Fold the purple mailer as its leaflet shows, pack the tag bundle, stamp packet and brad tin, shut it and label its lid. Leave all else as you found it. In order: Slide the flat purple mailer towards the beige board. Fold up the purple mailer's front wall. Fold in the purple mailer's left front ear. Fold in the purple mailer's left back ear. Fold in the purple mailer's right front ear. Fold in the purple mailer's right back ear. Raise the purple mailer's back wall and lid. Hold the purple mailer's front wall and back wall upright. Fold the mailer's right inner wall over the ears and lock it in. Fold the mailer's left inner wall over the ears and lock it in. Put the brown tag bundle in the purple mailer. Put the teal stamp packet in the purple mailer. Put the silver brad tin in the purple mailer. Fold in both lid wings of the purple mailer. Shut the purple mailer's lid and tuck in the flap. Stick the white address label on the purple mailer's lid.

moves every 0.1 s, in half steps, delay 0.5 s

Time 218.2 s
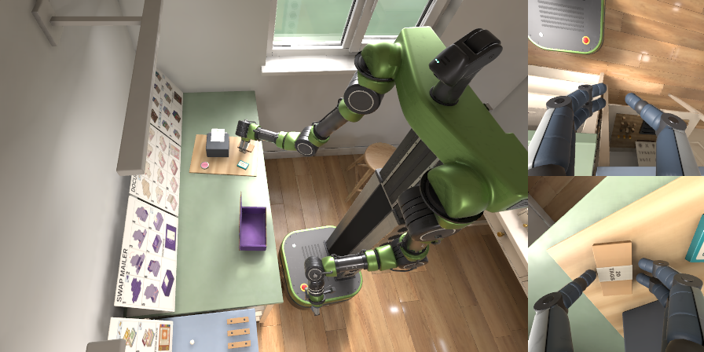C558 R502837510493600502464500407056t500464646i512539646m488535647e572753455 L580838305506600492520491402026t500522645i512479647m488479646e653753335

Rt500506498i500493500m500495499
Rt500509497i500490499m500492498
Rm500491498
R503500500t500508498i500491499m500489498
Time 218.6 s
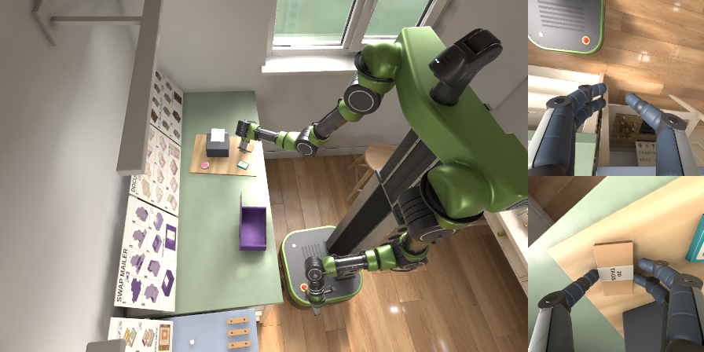C558 R502837510493600502464500407049t500469646i512540646m488531647e572753455 L580838305506600492520491402026t500522645i512479647m488479646e653753335

R503492500t500508499i500496500m500487498
R504482499
R503470500i500498500
R502456499
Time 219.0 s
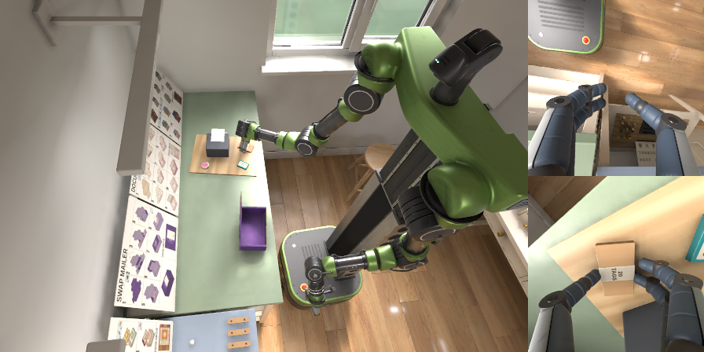C558 R502837510493600502464500407045t500471645i512536646m488532647e572753455 L580838305506600492520491402026t500522645i512479647m488479646e653753335

R502442499
R511442482500498494500
R526456454500492484500
R545472421495486476500
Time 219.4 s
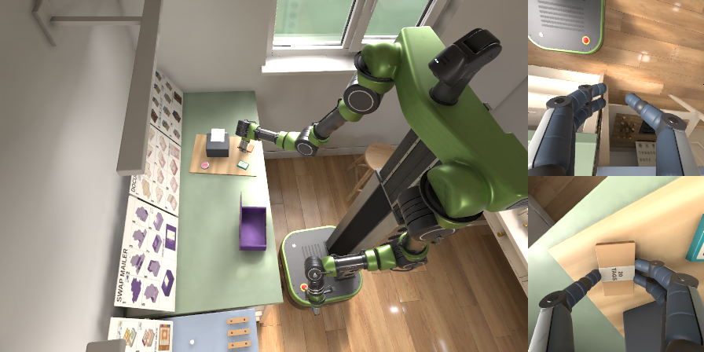C558 R502836510494600503464500407044t500471645i512533646m488531647e573753455 L580838305506600492520491402026t500522645i512479647m488479646e653753335

R563480392489482472500
R570482373481476475500
R563482358473472481500
R550480350470468487500
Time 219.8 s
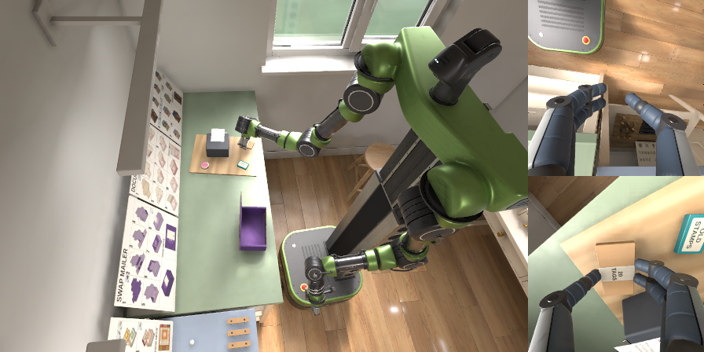C558 R503827509495600503465501406044t500471645i512533646m488531647e576754452 L580838305506600492520491402026t500522645i512479647m488479646e653753335

R541480346468466491500
R538478345469464495500
R538476345468464496500
R539474347469462498500
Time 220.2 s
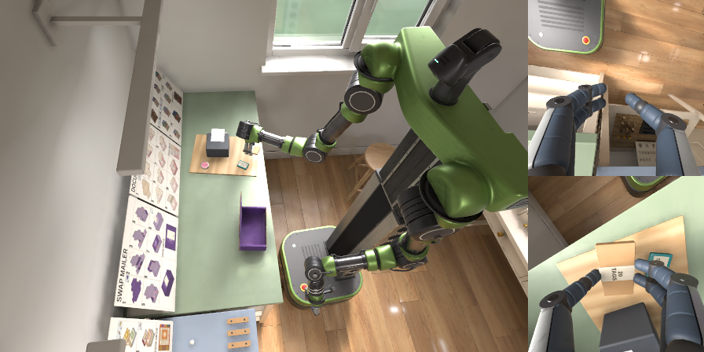C558 R512824491509600497475499403044t500471645i512533646m488531647e585757446 L580838305506600492520491402026t500522645i512479647m488479646e653753335

R542472347470462496500
R545472347472460498500
R549470346472460498500
R553472348475462498500
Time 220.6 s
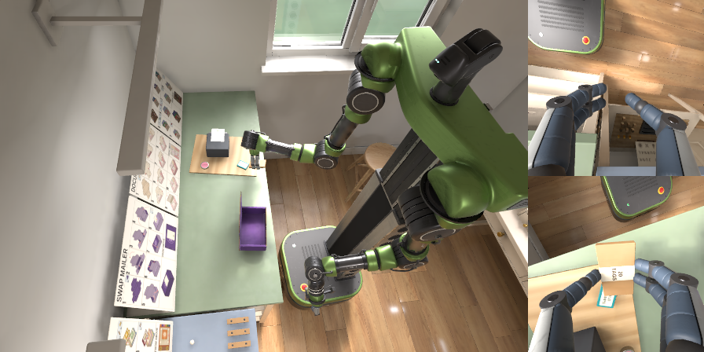C558 R518821469516598484492486401044t500471645i512533646m488531647e592758442 L580838305506600492520491402026t500522645i512479647m488479646e653753335

R553476348477464498500
R548486347486468502500
R532498345494474505500
R500516354509488513500
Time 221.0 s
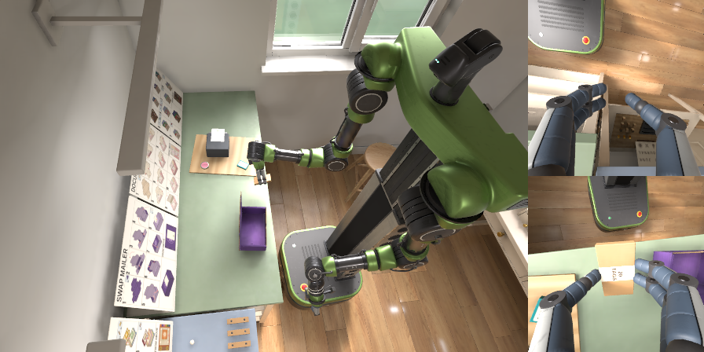C558 R526816440523593472516469406044t500471645i512533646m488531647e603758440 L580838305506600492520491402026t500522645i512479647m488479646e653753335

R455534375524504524500
R418542402534518536500
R397538430537524542500
R407526445534522542500
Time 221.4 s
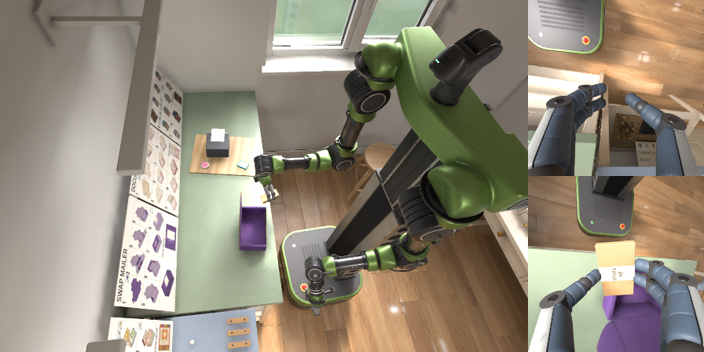C558 R534813414529590469534460415044t500471645i512533646m488531647e606758442 L580838305506600492520491402026t500522645i512479647m488479646e653753335

R435512450527514537500
R466502458519506528500
hold
hold
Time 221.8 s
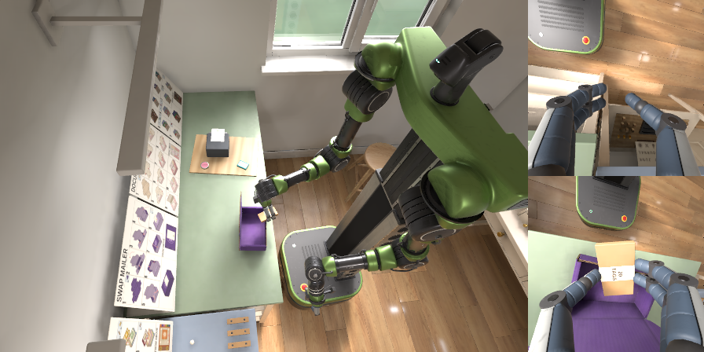C558 R526818395515597482537478410044t500471645i512533646m488531647e594758436 L580838305506600492520491402026t500522645i512479647m488479646e653753335

hold
hold
hold
hold
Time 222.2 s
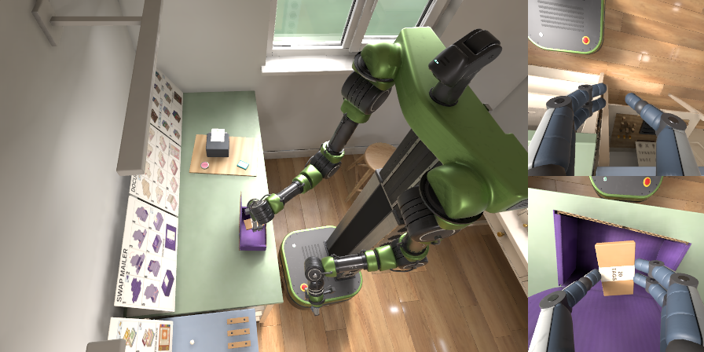C558 R515821387495600497532499405044t500471645i512533646m488531647e587757429 L580838305506600493520491402026t500522645i512479647m488479646e653753335

R501500502
hold
hold
hold
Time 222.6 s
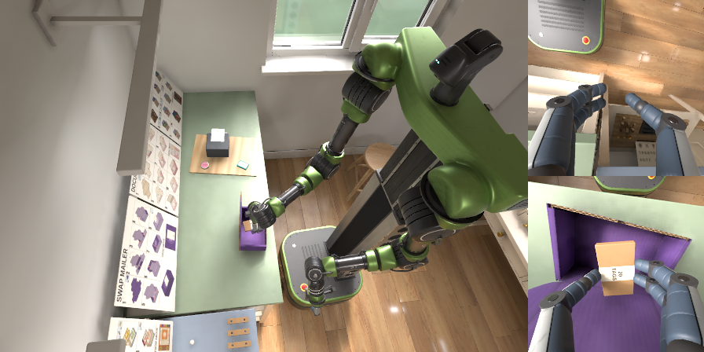C558 R514821386493600498532500405044t500471645i512533646m488531647e587757428 L580838305506600493520491402026t500522645i512479647m488479646e653753335

R498532504
R495564507
R497584508
R500580506
R501564502
R503546500
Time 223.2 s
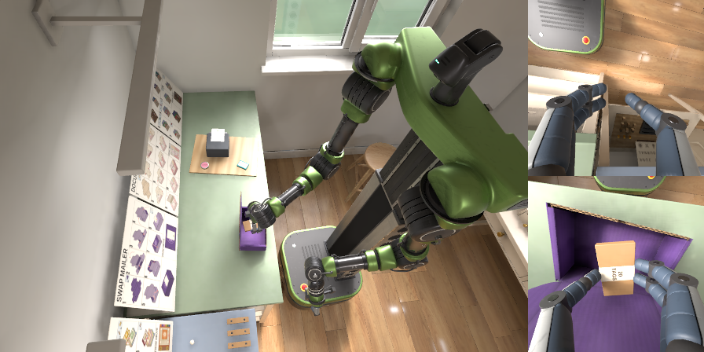C558 R514822386493600498532500405044t500471645i512533646m488531647e587757428 L580838305506600493520491402026t500522645i512479647m488479646e653753335

R503528500
R503516500
Rm500487496
R501502502
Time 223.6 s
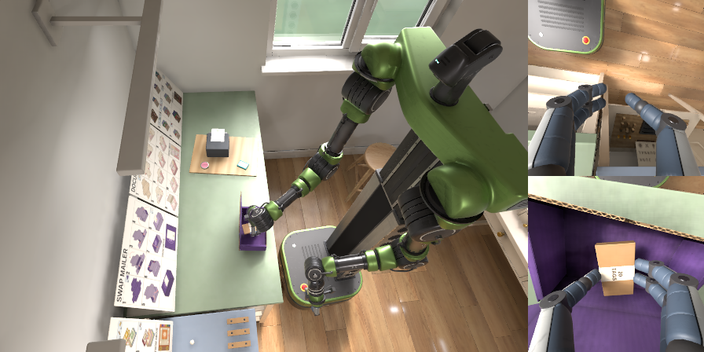C558 R513835387494600498532500405044t500471645i512533646m488531647e585756427 L580838305506600493520491402026t500522645i512479647m488479646e653753335

hold
hold
Rt500505499i500499500m500494499
Rt500499500i500499500m500500501
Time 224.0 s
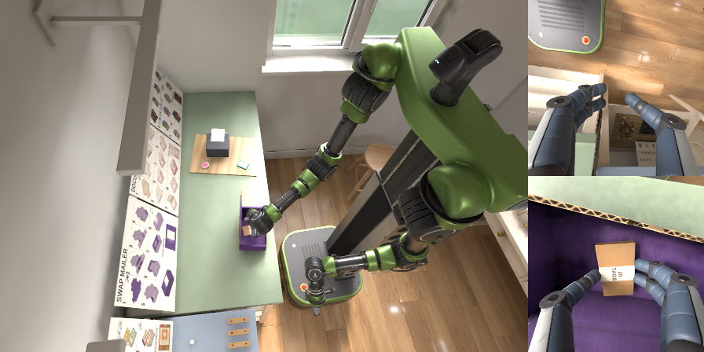C558 R513839387493600498532500405043t500471645i512533646m488531647e584756426 L580838305506600493520491402026t500522645i512479647m488479646e653753335

Rt500498500i500502500m500501500
Rt500497500i500503500m500502500
Rt500496500i500505500m500503499
Rt500493500i500506501m500504500
Rt500492500i500507501m500503500
Rt500493500i500508501
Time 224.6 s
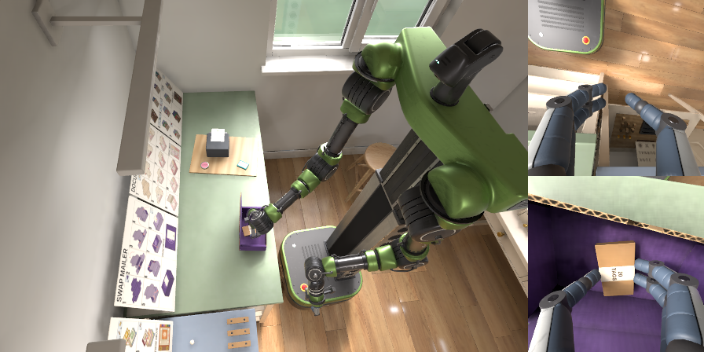C558 R513839387493600498532500405046t500469645i512533646m488533647e584756426 L580838305506600493520491402026t500522645i512479647m488479646e653753335

Rt500497500i500509501
Rt500500501
R503500500t500501500i500508501
R503496500
R503484500t500502500i500500501m500499500
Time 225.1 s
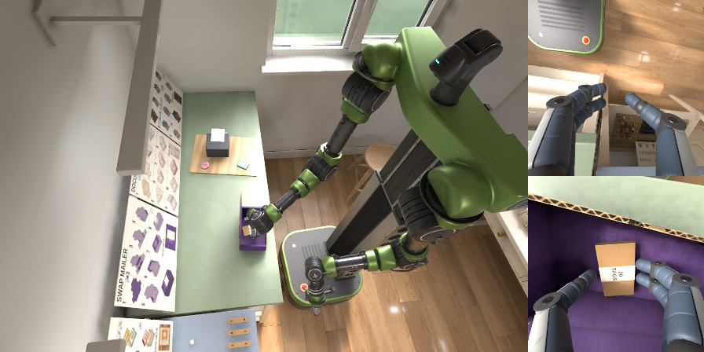C558 R513839387494600498532500405057t500462645i512536646m488536646e584756426 L580838305506600493520491402026t500522645i512479647m488479646e653753335

R503468500t500505500i500494500m500496500
R501446502t500508499i500489499m500493499
R501426502t500499500i500496500m500501500
R501412502
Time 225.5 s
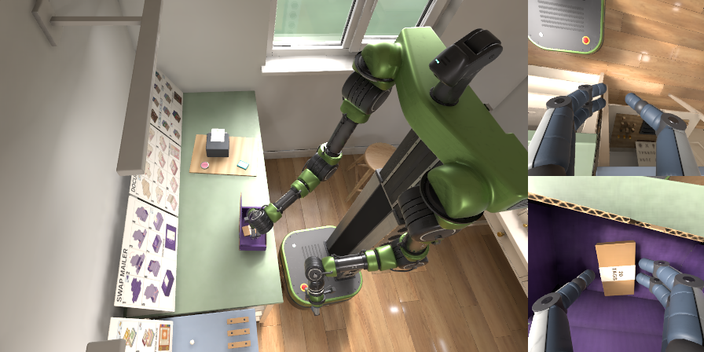C558 R513839387494600498532500405060t500462645i512541646m488536646e584756426 L580838305506600493520491402026t500522645i512479647m488479646e653753335

R501408502
R501424502
R501454502
R501480502
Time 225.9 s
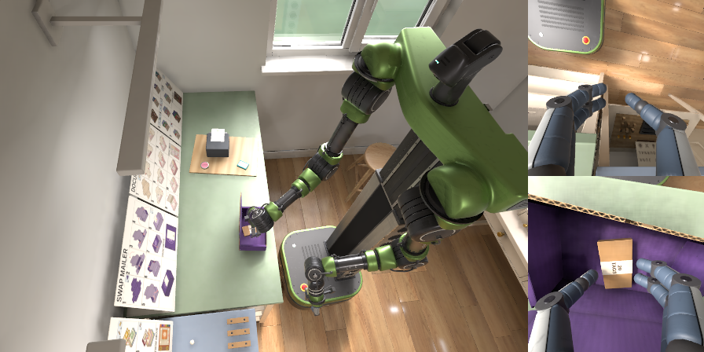C558 R513831387493600498532500405049t500467645i512535646m488532646e586756428 L580838305506600493520491402026t500522645i512479647m488479646e653753335

hold
hold
hold
R499500530498500507500
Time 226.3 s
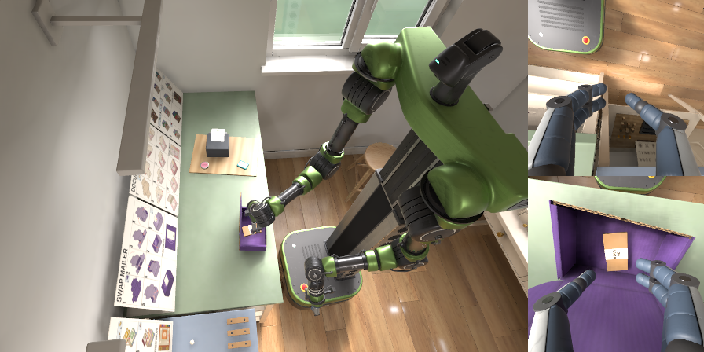C558 R513818387493600498532500405056t500463645i512536647m488536646e587757429 L580838305506600493520491402026t500522645i512479647m488479646e653753335

R500500561496500517500
R517492596492502528500
R533478617490504535500
R536470633492516533500
R527472641493530525500
